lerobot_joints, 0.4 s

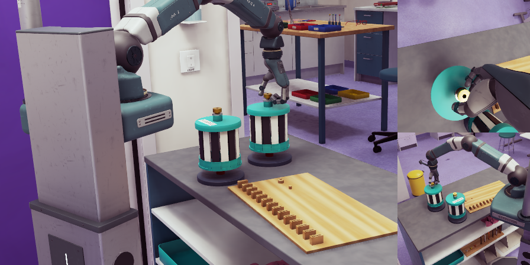R joints 0 59 60 61 85, 709 35 218, -5 60 -80, 6 -80 -60, 29, tips 15 24 124, 23 67 96, 4 69 101. Torso joints 767. Base. Camera -900 -1119 628, 71 65 -25, 66 -75 -6
{"j1.pos": 0.0, "j2.pos": 59.0, "j3.pos": 60.3, "j4.pos": 61.0, "j5.pos": 85.3, "grip.pos": 30, "thumb_x.pos": 15.1, "thumb_y.pos": 24.1, "thumb_z.pos": 124.5, "index_x.pos": 22.9, "index_y.pos": 67.0, "index_z.pos": 96.3, "middle_x.pos": 4.4, "middle_y.pos": 68.6, "middle_z.pos": 101.5, "t1.pos": 767.2, "forward.pos": 0.0, "left.pos": 0.0, "turn_left.pos": 0.0}

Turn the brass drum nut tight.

{"j1.pos": -0.2, "j2.pos": 65.8, "j3.pos": 46.8, "j4.pos": 67.3, "j5.pos": 30.8, "grip.pos": 31, "thumb_x.pos": 14.8, "thumb_y.pos": 23.5, "thumb_z.pos": 124.7, "index_x.pos": 22.9, "index_y.pos": 67.1, "index_z.pos": 96.2, "middle_x.pos": 4.4, "middle_y.pos": 68.9, "middle_z.pos": 101.4, "t1.pos": 767.2, "forward.pos": 0.1, "left.pos": 0.0, "turn_left.pos": 0.0}
